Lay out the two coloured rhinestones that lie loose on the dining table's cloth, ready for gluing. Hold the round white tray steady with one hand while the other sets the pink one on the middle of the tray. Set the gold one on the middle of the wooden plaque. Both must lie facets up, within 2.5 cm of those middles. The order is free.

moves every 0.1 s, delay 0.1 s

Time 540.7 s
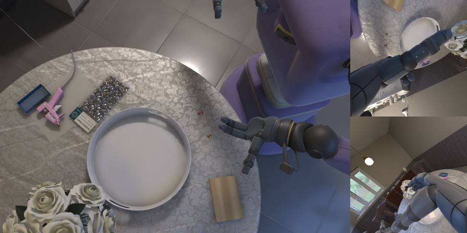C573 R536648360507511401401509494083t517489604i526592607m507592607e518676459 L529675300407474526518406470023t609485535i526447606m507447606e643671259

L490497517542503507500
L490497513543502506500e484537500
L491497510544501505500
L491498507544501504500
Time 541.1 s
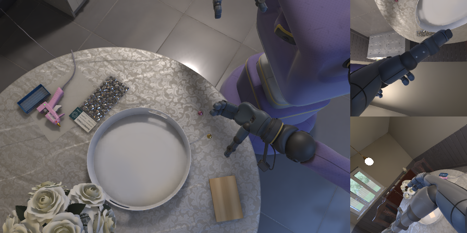C573 R536648360507511401401509494083t517489604i526592607m507592607e518676459 L524674306411454504524446420023t609485535i526447606m507447606e637685258

L491501504544500503500e481540507
L490505501544499502500e481536508
L490509500544499501500e480534510
L490513499542498500500e479533512
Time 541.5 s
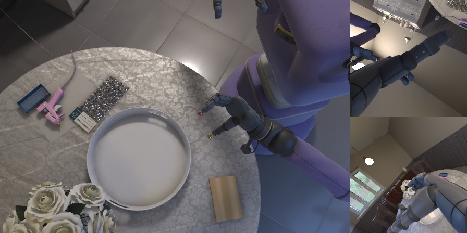C573 R536648360507511401401509494083t517489604i526592607m507592607e518676459 L519676306414457473526509404023t609485535i526447606m507447606e630700260

L490518499541497499500e479532514
L491523501539497498500e479530516
L492527503538496497500e479528517
L493530505537495496500e479526518
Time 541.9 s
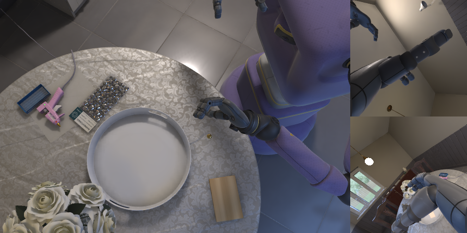C573 R536648360507511401401509494083t517489604i526592607m507592607e518676459 L515686304415483450530562427023t609485535i526447606m507447606e622713265

L494533509535495495500e480524519
L496535512532495494500e481522519
L499536515530495493500e482520519
L501536517528494492500e482518520
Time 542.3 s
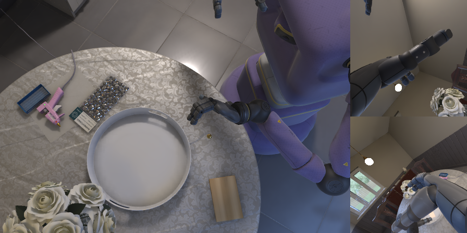C573 R536648360507511401401509494083t517489604i526592607m507592607e518676459 L512702308419517443540587470023t609485535i526447606m507447606e613724273

L503534519525494492500e482516520
L505533521522494492500e484514520
L507532523520494492500e484513520
L509528523518495492500e485511519
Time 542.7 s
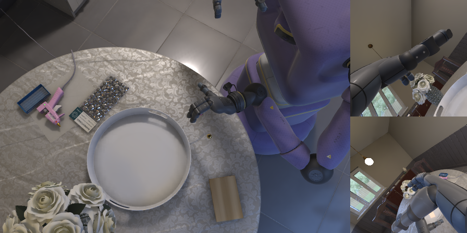C573 R536648360507511401401509494083t517489604i526592607m507592607e518676459 L514719316428546448550586507023t609485535i526447606m507447606e606731282

L510527523516495492500e487510518
L511523523514495492500e487508517
L512520522512496492500e488507516
L512518520510496493500e490506514
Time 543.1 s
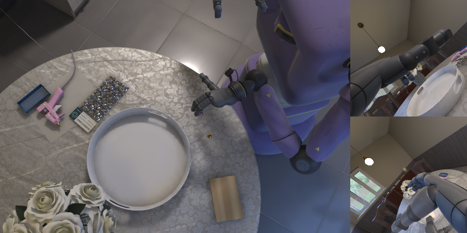C573 R536648360507511401401509494083t517489604i526592607m507592607e518676459 L518731326438565456558576530023t608485535i526447606m507447606e600735289

L511516518508496494500e492505513
L510512515507496495500e493504512
L510510513506497495500e494504510
L509508511504498496500e495503508
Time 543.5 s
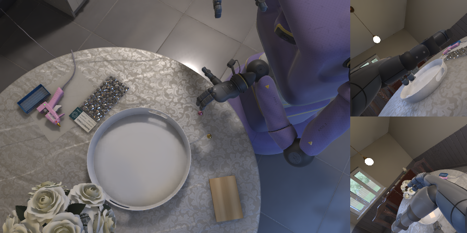C573 R536648361507511401401509494083t517489604i526592607m507592607e518676459 L523738334446575461562566542023t608485535i526447606m507447606e597738295

L507505509503498497500e496502506
L505503506502499498500e496501504
L503501504e498500502
hold
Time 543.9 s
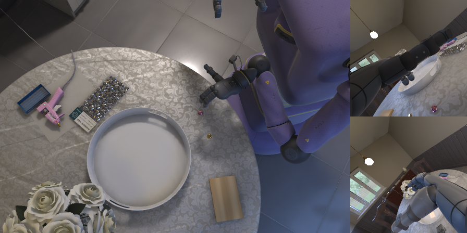C573 R536648361507511401401509494083t517489604i526592607m507592607e518676459 L525741337450579463564562546023t608485535i526447606m507447606e595739298

L501499500
hold
hold
hold
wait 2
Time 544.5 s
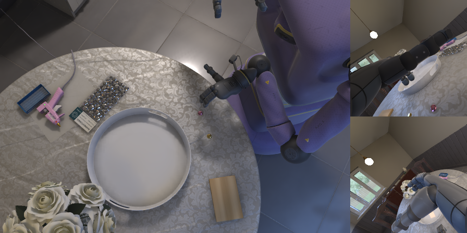C573 R536648361507511401401509494083t517489604i526592607m507592607e518676459 L525741337450578463563562546023t608485535i526447606m507447606e595739298

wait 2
R492512498504498505500t500509501i500491500m500491500 L498514497501500500500e511508503
R482525495509496510500t500511501i500488500m500488500 L495528496501499499500e518512504
R478530494511495512500t500513501i500488500m500488500 L495530496
R478529494510494513500t500511500i500489500m500489500 L496523497
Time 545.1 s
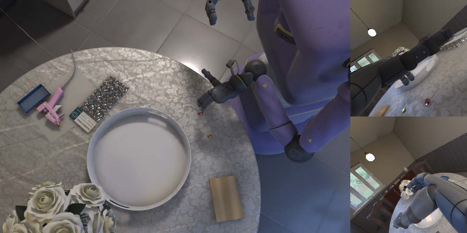C573 R530656359509520402400500491069t517498606i526583607m507583607e518679463 L524749336451579464564561547023t608485535i526447606m507447606e599742299

R478531493511494513500t500505500i500497500m500499500 L498519498
R479529494511495513500t500515500i500490500m500495500 L499513499
R479529494511495513500t500505500i500497500m500498500 L500506500
R479530494510494513500t501515499i500489499m500494500 L501501500
